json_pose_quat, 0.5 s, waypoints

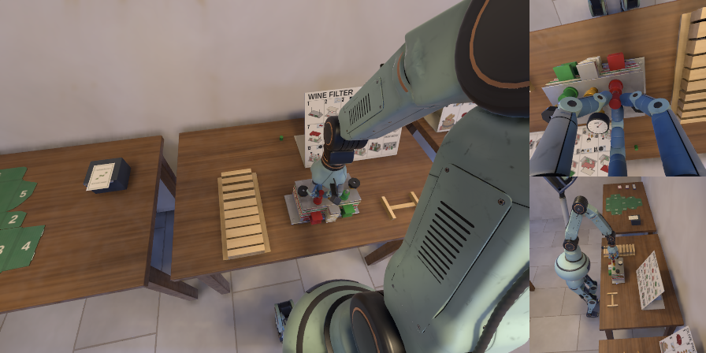R 339 -28 171, 0 0 -100, 64 77 0, 9, tips 0 -17 147, 10 5 145, -8 5 145. Base. Head -10 56. Camera 39 198 754, 55 -10 -83, -17 -98 0
{"arm": {"position": [0.339, -0.028, 0.171], "rotation": [0.002, 0.340, 0.940, 0.002], "gripper": 0.009, "thumb": [0.000, -0.017, 0.147], "index": [0.010, 0.005, 0.145], "middle": [-0.008, 0.005, 0.145]}, "base": [0.000, 0.000, 0.000], "head": [-0.175, 0.979]}

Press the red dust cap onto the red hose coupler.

{"arm": {"position": [0.341, -0.028, 0.167], "gripper": 0.000, "thumb": [0.000, 0.002, 0.136], "index": [0.004, -0.007, 0.139], "middle": [-0.003, -0.007, 0.140]}}
